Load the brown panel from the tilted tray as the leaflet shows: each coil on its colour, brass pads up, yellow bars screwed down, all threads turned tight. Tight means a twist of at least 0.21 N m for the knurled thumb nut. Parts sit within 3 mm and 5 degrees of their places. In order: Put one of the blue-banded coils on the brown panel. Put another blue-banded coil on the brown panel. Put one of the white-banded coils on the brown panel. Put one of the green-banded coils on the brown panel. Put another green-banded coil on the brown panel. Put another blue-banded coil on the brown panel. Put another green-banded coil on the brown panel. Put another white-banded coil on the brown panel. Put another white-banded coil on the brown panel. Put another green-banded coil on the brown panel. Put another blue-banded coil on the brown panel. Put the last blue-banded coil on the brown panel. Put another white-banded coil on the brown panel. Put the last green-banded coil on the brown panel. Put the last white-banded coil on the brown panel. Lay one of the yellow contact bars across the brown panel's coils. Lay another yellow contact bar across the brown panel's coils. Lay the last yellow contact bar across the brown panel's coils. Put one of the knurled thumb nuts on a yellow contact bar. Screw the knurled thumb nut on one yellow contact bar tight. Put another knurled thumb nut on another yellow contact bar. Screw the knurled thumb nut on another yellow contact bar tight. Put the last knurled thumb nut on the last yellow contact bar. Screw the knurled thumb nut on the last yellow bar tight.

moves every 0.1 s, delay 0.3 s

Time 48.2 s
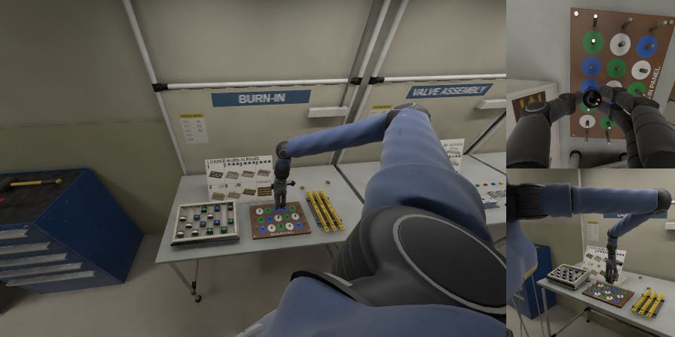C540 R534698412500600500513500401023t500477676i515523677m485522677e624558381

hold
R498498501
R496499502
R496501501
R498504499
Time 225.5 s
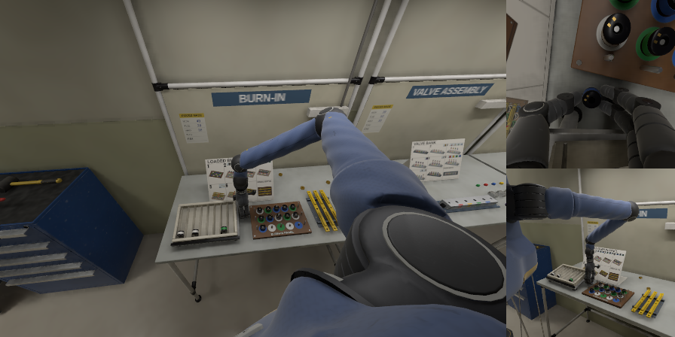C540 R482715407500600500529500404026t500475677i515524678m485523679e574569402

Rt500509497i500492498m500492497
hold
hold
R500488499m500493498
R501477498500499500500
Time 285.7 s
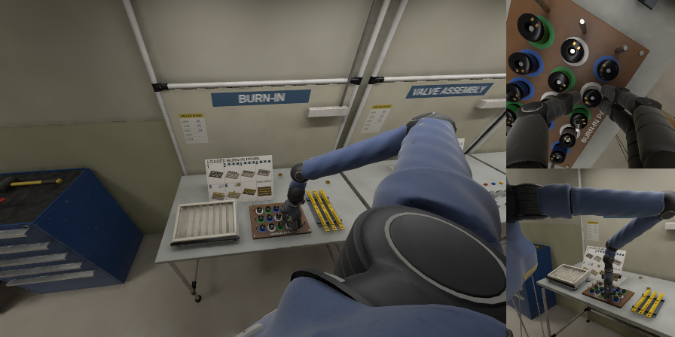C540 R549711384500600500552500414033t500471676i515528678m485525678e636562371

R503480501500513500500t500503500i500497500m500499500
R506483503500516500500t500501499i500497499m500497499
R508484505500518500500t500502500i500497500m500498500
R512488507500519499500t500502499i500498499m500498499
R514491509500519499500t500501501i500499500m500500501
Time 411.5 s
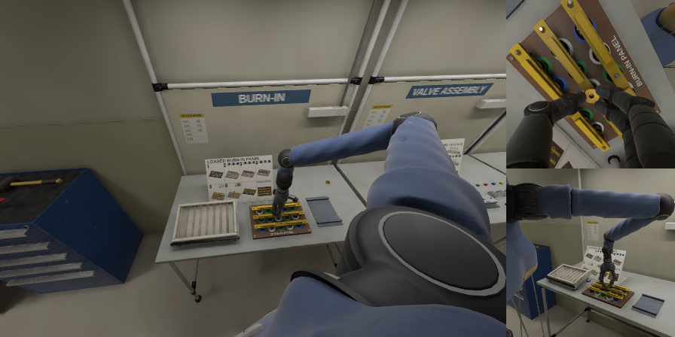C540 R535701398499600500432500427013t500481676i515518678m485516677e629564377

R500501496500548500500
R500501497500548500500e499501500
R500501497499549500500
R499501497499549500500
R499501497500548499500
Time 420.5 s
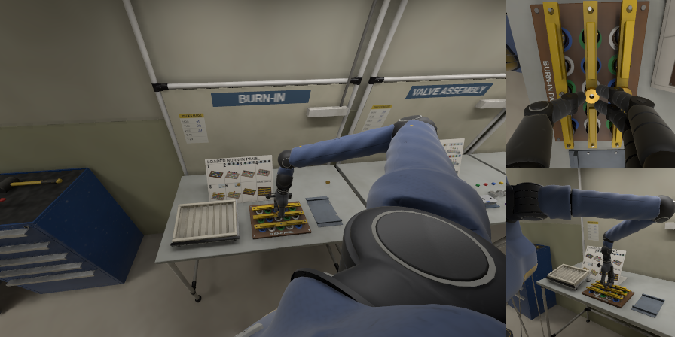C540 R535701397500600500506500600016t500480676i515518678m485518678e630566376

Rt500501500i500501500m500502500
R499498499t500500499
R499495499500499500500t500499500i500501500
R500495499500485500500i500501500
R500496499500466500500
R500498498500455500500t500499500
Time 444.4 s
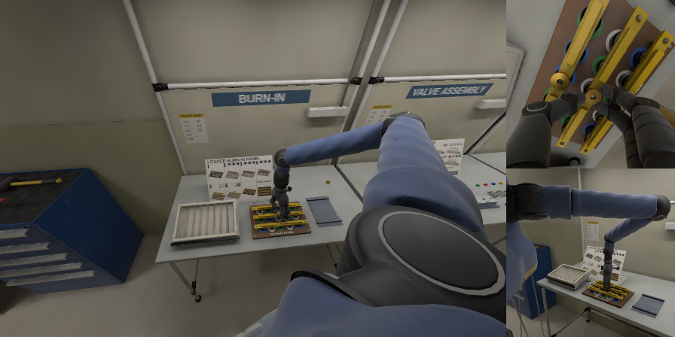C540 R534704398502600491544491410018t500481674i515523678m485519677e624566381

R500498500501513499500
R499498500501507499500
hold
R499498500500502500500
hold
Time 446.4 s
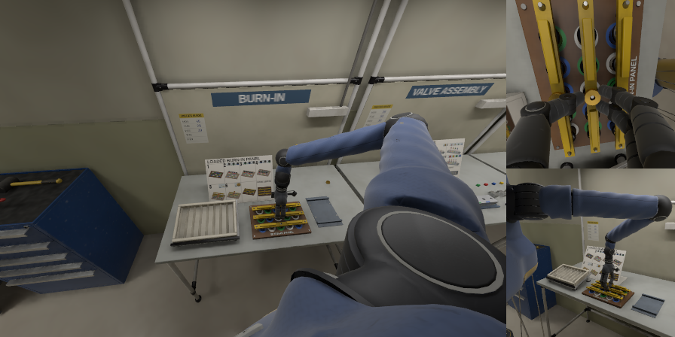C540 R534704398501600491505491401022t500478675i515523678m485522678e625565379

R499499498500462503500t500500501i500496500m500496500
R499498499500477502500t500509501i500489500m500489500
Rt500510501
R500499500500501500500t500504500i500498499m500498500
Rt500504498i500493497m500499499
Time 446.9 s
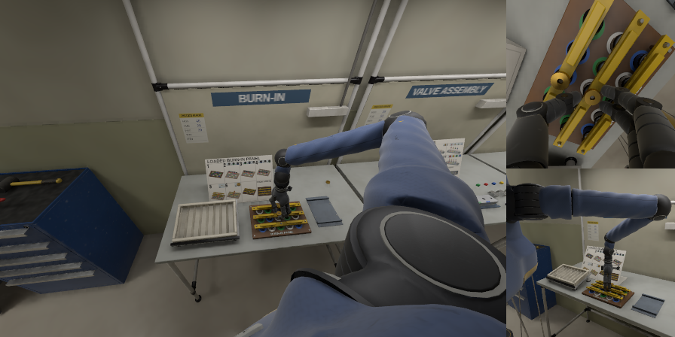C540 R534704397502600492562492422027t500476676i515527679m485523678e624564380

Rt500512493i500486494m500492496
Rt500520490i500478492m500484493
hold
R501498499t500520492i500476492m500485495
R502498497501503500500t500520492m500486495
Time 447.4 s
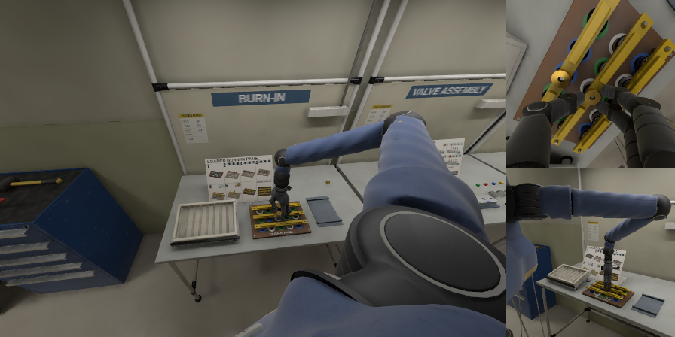C540 R534704398502600491561492421020t500480675i515527679m485518677e624564381

R502498496501508500500
R502498496501520498500i500478492m500488495
R502498497500532497500
R502498497500535497500t500522490i500484493m500490496
R503498497501533497500
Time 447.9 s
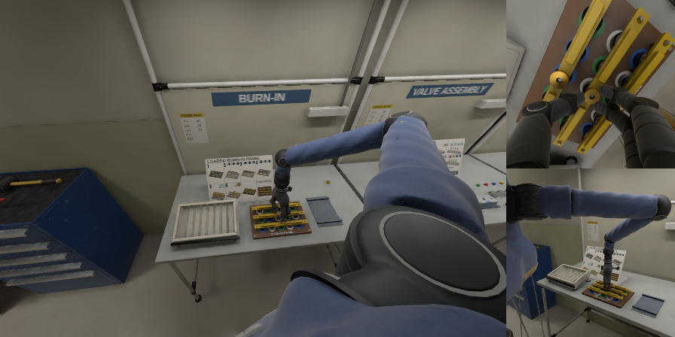C540 R534704397501600492549492413017t500479676i515522678m485515676e625565380

R504498497500524497500t500521491i500483494m500495499
R503498496500513498500e499498501
R503499496500506499500
Rt500522490i500485494m500492497
hold
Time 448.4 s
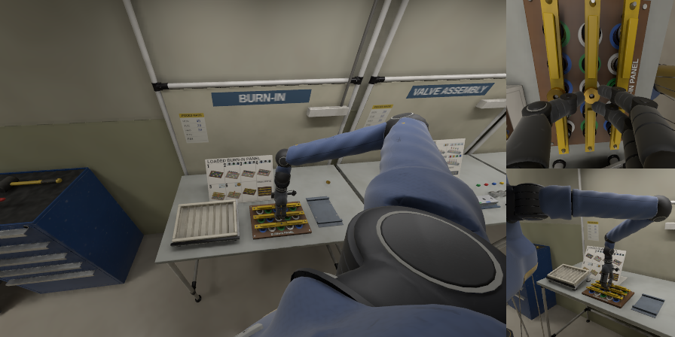C540 R534704397501600492505492400016t500479676i515521678m485514676e625565379

hold
R502499495499506499500
R502499495500510499500
R502499495500510499500
R502499495499507499500
R502499495499505499500
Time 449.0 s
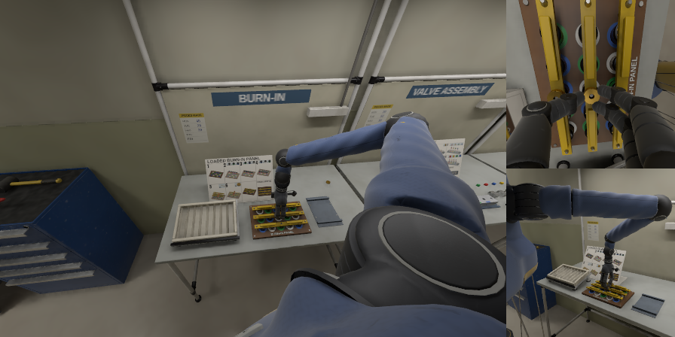C540 R534704397500600492499492400016t500479676i515521678m485514676e626565379

hold
hold
R502499497t500517493i500489496m500493498
R502499499t500506498i500496499m500498499
Rt500499500i500501500m500501500
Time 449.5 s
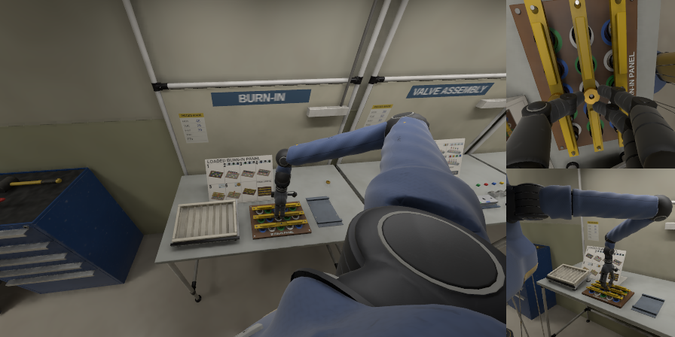C540 R534704397500600492492492401016t500479676i515521678m485514676e626565379

R501497498t500497500i500502500m500501500
R501489498t500497500i500503500m500502500
R504480500t500498500m500502500
R513477508501500500500
R524480517501499500500t500497500i500503500m500508501
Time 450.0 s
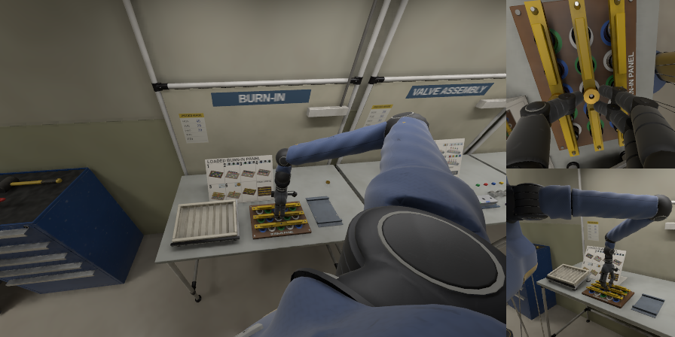C540 R535702398500600491491491401022t500475676i515523678m485517676e626564379

R535490524500498500500t500495500i500505499m500510501
R540499529501498500500m500509501
R542503531501498500500i500503500
R543503530501498500500m500503501
R543502530502498500500
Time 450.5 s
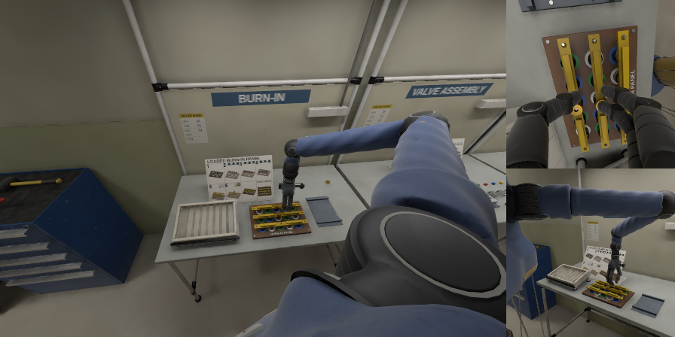C540 R549695408500600492493492401034t500471676i515528678m485527677e636561372

R543502530502498499500t500499500
R543502530502498499500e507496494
R542503530502498500500
R542502531502498500500
R543502530502498500500
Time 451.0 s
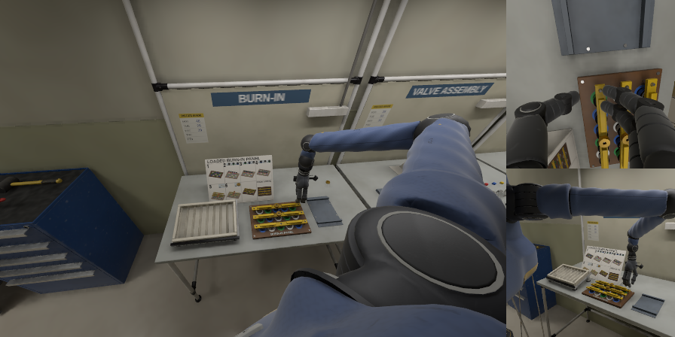C540 R572698426501600494497494400038t500469676i515530678m485529678e642560366

R543502530502498500500
R543503529502498500500
R543502530502498500500
R543502531502498499500
R542502530502498499500
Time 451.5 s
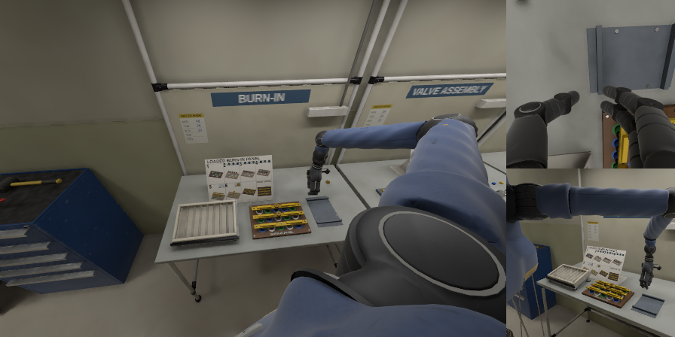C540 R595701443500600495501495400038t500469676i515530678m485529678e643560364

R542502530502498500500e486503514
R542502530502498500500
R542501531503498499500
R541504529502498499500
R538505527502498499500
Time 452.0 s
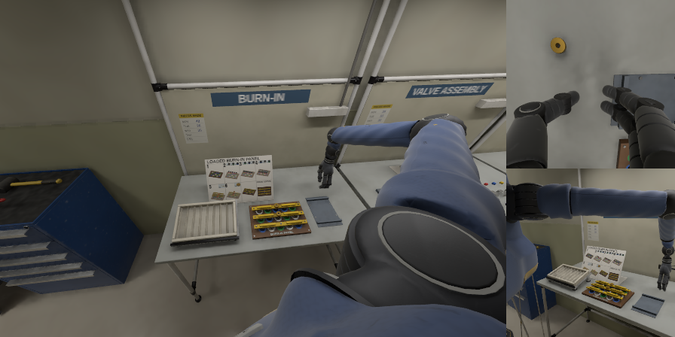C540 R618703461499600497505497400038t500469676i515530678m485529678e638562368

R528508519
R517510511502499499500
R507508504
R501504499
R499501497
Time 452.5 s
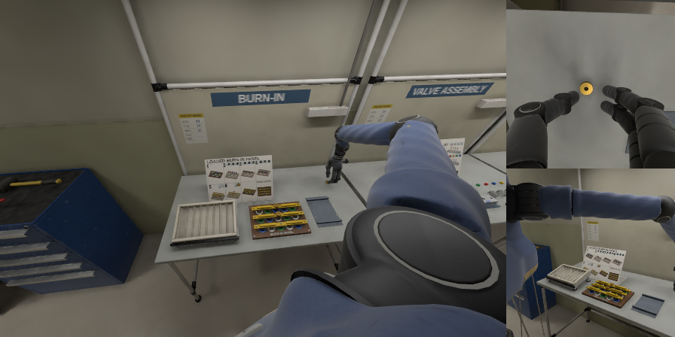C540 R635708474499600499508499400038t500469676i515530678m485529678e628567376

R499501498
hold
hold
hold
hold
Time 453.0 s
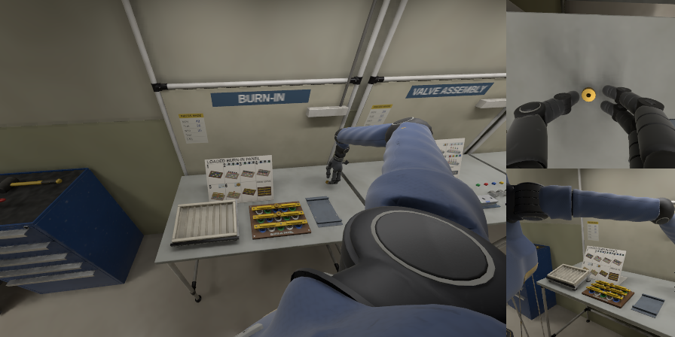C540 R636710474500600499509499400038t500469676i515530678m485529678e628568377

hold
hold
R499498497
hold
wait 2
R497500500
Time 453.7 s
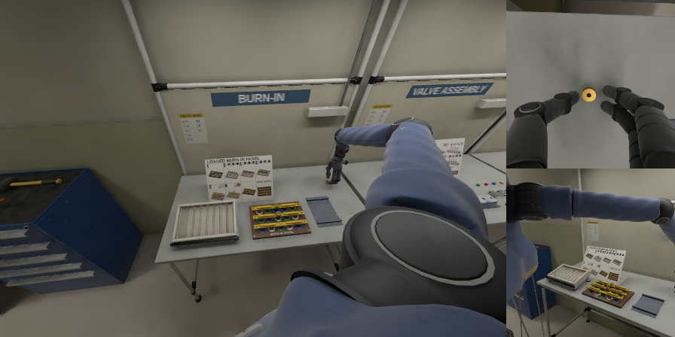C540 R635710474500600499509500400038t500469676i515530678m485529678e628568376

R495502502
R496505501
R499507499
R500508498
R499507498
R499505498
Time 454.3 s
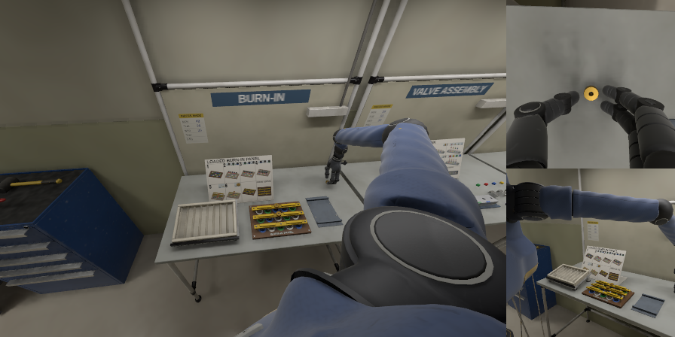C540 R634713475500600499509499400038t500469676i515530678m485529678e626570378

R500502498
R500500498t500500501
hold
hold
Rt500507500i500492500m500491500
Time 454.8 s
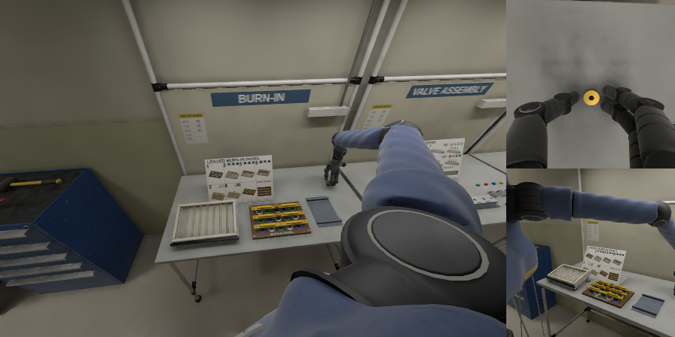C540 R634716475500600499509499400038t500469676i515530678m485529678e624572379

Rt500512500i500488500m500488500
Rt500512500i500488500m500487500
Rt500502499i500498499m500498499
Rt500504498i500497498m500497498
R500501497t500508496i500495497m500495497
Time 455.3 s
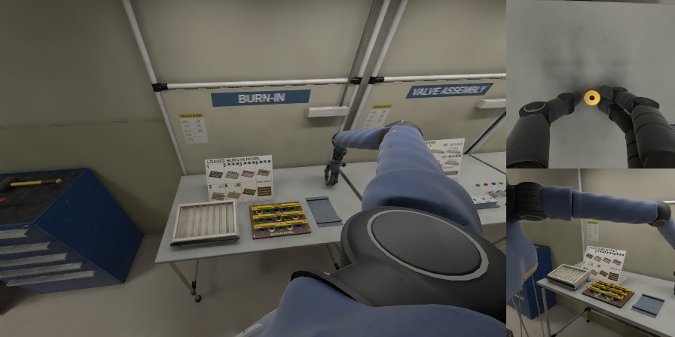C540 R634716476500600500509500400021t500477677i515521678m485521679e625572379

Rt500509497i500494498m500494498
hold
hold
R500490496
R498479495499499500500
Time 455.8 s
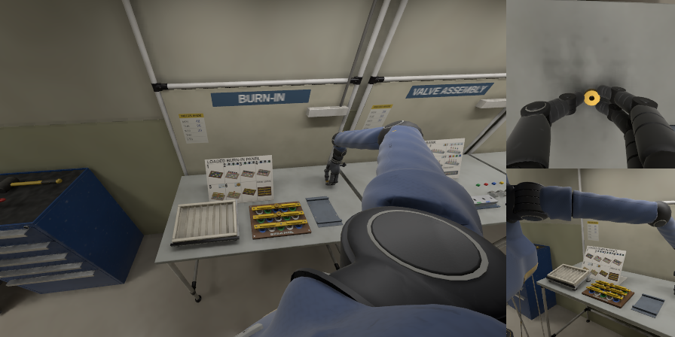C540 R634716476500600500509500400020t500478675i515520677m485520677e625572379

R491470489499498500500m500494498
R481468481500497500500
R472476472500497500500
R465487465499497500500
R461494463499496500500
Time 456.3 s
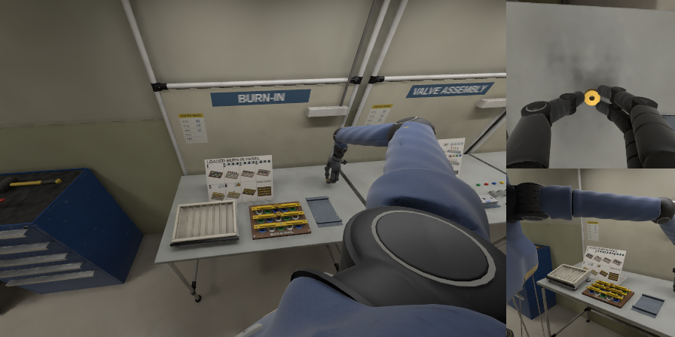C540 R630706471500600500511500401019t500478675i515520677m485520677e633565372

R460495463499496501500
R461496463499496501500
R461495463499496501500
R461495462499497501500
R461495461499497501500
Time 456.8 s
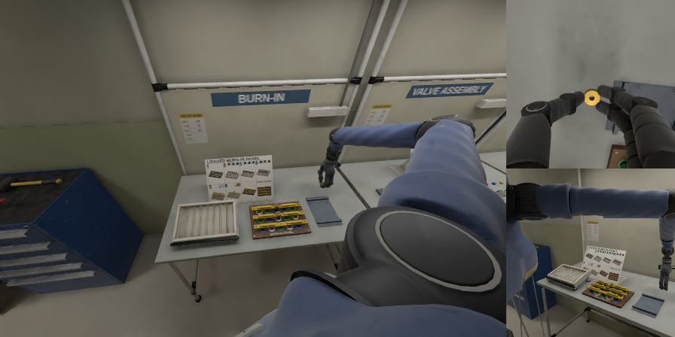C540 R611702453501600500518500402019t500478675i515520677m485520677e644561363

R461495462499496501500
R460495463499496500500
R461495463499496500500
R461494463499496501500
R461494463499496501500
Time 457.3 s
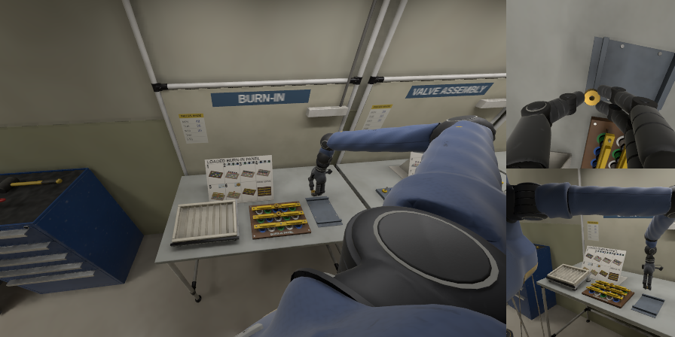C540 R590700433501600500525500403019t500478675i515520677m485520677e648559358

R461495462499496500500
R461495463499497500500
R461495463499497501500
R461495463499496501500
R461495463500496500500
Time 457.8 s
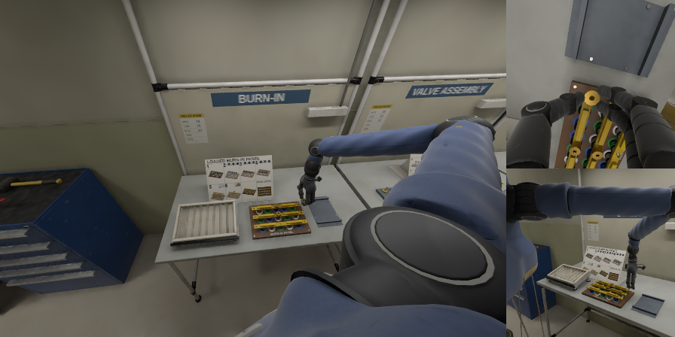C540 R569698413501600500531500405019t500478675i515520677m485520677e648560359

R461494463500496500500
R461495463499496500500e483499519
R461497463499496500500e479497522
R459498462499496500500
R466503467499497500500
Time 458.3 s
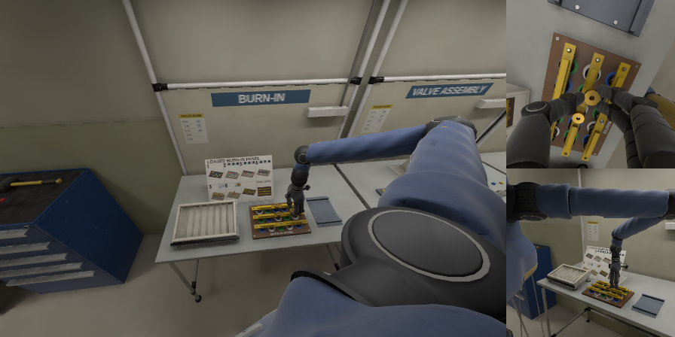C540 R550696395500600500538500407019t500478675i515520677m485520677e642562365

R481507481499498500500
R494508492
R499504497
R501502498
R500501499
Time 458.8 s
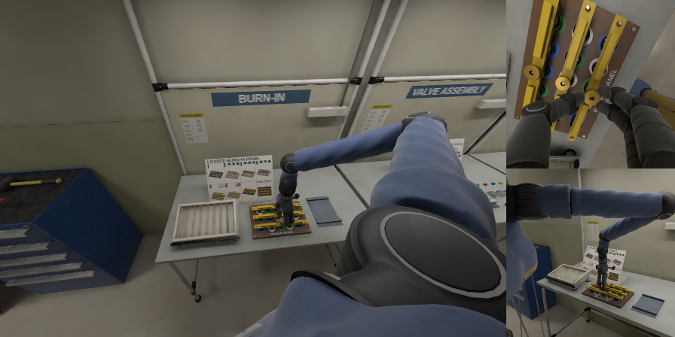C540 R537698382501600499542499409019t500478675i515520677m485520677e633563374

R499500499
hold
hold
R500499499
hold
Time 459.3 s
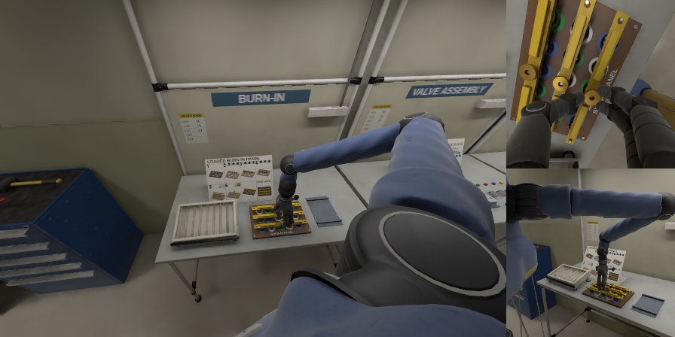C540 R537699382500600499542499409019t500478675i515520677m485520677e632563374

hold
R500498498501500500500
hold
R499498499
R497498499
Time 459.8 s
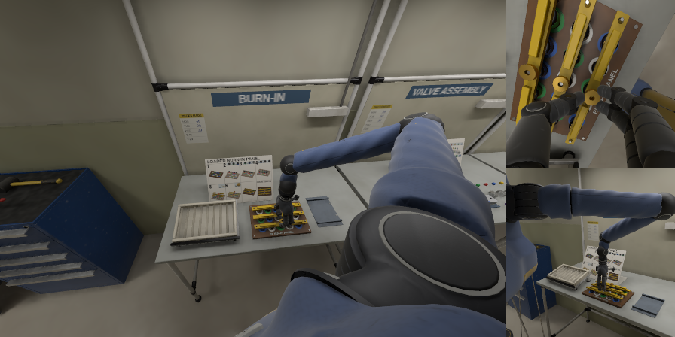C540 R537700382500600499542499409019t500478675i515520677m485520677e632563374

R497499499
R499500499
R500501499
hold
R500500499
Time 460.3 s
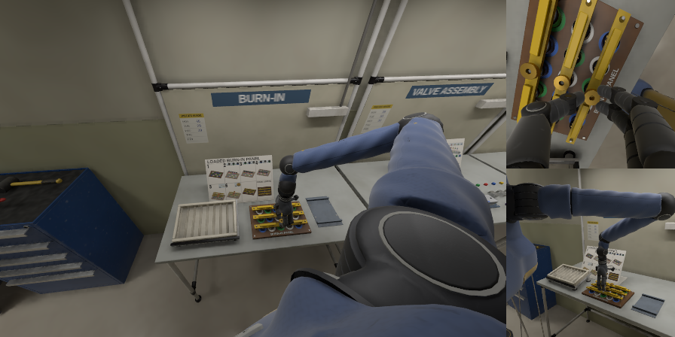C540 R536700383500600499542499409019t500478675i515520677m485520677e632563375

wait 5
R500499499
hold
hold
hold
R499500498
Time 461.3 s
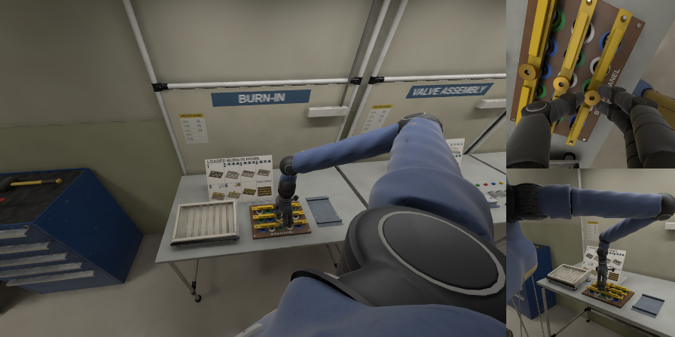C540 R536701383500600499542499409019t500478675i515520677m485520677e631564375

R499501498
R500501498
R500501499
hold
R498500498
R499500498
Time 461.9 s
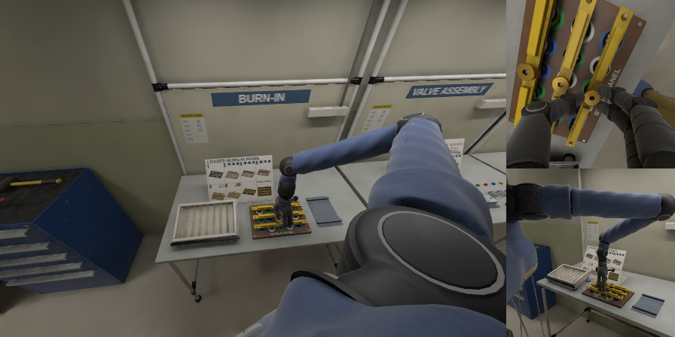C540 R536702383500600499542499409019t500478675i515521677m485520677e631564375

R499501499
hold
R500501499t500506498i500493498
hold
hold
R499501499500516500500
